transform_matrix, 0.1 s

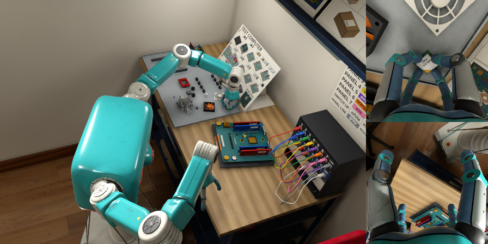R 367 -177 242, 0 -1 -100, -24 97 -1, 126, tips 0 -73 123, 72 0 123, 0 72 123, -72 0 123. L 506 504 20, 1 0 -100, 0 100 0, 25, tips 0 19 122, 20 0 122, 0 -20 123, -20 0 123. Base. Camera 312 -854 1326, -2 68 -73, 99 9 5
right matrix: -0.971 -0.237 0.000 0.367 -0.237 0.971 -0.005 -0.177 0.001 -0.005 -1.000 0.242; gripper: 0.126; thumb: 0.000 -0.073 0.123; index: 0.072 0.000 0.123; middle: 0.000 0.072 0.123; ring: -0.072 0.000 0.123
left matrix: -1.000 0.003 0.006 0.506 0.003 1.000 0.004 0.504 -0.006 0.004 -1.000 0.020; gripper: 0.025; thumb: 0.000 0.019 0.122; index: 0.020 0.000 0.122; middle: 0.000 -0.020 0.123; ring: -0.020 0.000 0.123
base: 0.000 0.000 0.000

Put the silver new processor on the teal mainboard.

right matrix: -0.971 -0.237 0.001 0.367 -0.237 0.971 -0.005 -0.177 0.000 -0.006 -1.000 0.242
left matrix: -0.997 0.073 0.000 0.503 0.073 0.997 -0.003 0.501 0.000 -0.003 -1.000 0.018; gripper: 0.010; thumb: 0.000 0.016 0.121; index: 0.015 0.000 0.120; middle: 0.000 -0.015 0.120; ring: -0.015 0.000 0.120
